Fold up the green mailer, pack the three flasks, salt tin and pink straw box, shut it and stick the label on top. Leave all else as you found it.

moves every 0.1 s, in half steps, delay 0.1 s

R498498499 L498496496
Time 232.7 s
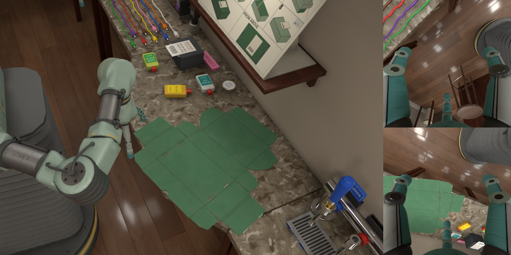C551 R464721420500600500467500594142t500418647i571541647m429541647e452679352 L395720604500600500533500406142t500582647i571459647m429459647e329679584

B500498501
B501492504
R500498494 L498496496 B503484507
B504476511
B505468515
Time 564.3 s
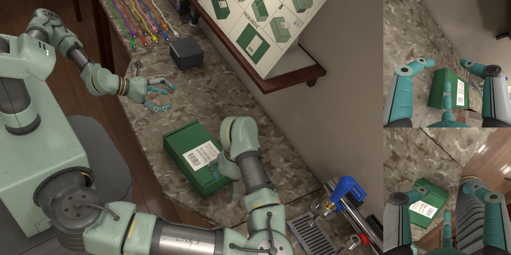C551 R543727384508600506417510444070t500457647i538522646m463522647e546676311 L495734473591537518537407507060t500538647i532481647m467481647e390693507

hold
hold
hold
hold
hold
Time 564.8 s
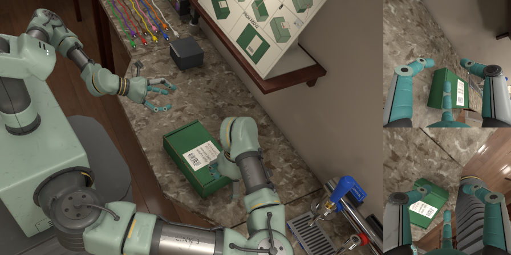C551 R543727384508600506417509444070t500457647i538522646m463522647e546677311 L495734473591537518537407507060t500538647i532481647m467481647e390693507

hold
hold
hold
hold
hold
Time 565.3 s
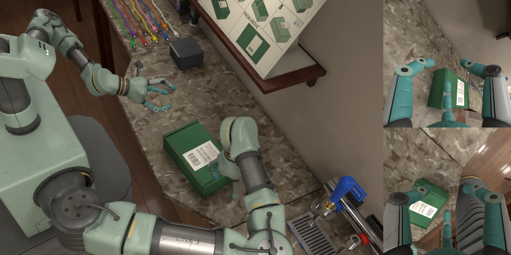C551 R543727384508600506417509444070t500457647i538522646m463522647e546677311 L495734473591537518537407507060t500538647i532481647m467481647e390693507

done
